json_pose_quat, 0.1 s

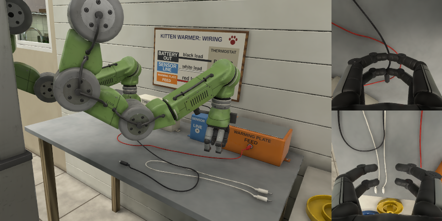R 409 -393 102, 1 -1 -100, 98 19 1, 35, tips 18 -25 131, 18 25 131, -18 25 130, -18 -25 130. L 413 5 72, -4 -5 -100, -70 71 -1, 0, tips 18 6 132, 18 -5 132, -18 -9 130, -18 9 130. Base. Camera -308 -681 466, 78 55 -30, 58 -81 5
{"right": {"position": [0.409, -0.393, 0.102], "rotation": [0.004, 0.637, 0.771, 0.000], "gripper": 0.035, "thumb": [0.018, -0.025, 0.131], "index": [0.018, 0.025, 0.131], "middle": [-0.018, 0.025, 0.130], "ring": [-0.018, -0.025, 0.130]}, "left": {"position": [0.413, 0.005, 0.072], "rotation": [0.030, 0.379, -0.925, 0.015], "gripper": 0.000, "thumb": [0.018, 0.006, 0.132], "index": [0.018, -0.005, 0.132], "middle": [-0.018, -0.009, 0.130], "ring": [-0.018, 0.009, 0.130]}, "base": [0.000, 0.000, 0.000]}

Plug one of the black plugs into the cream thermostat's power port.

{"right": {"position": [0.409, -0.393, 0.101], "gripper": 0.034}, "left": {"position": [0.446, 0.055, 0.072], "rotation": [0.011, 0.213, -0.977, 0.004], "thumb": [0.018, 0.001, 0.128], "index": [0.018, 0.005, 0.127], "middle": [-0.018, -0.005, 0.128], "ring": [-0.018, 0.004, 0.128]}}
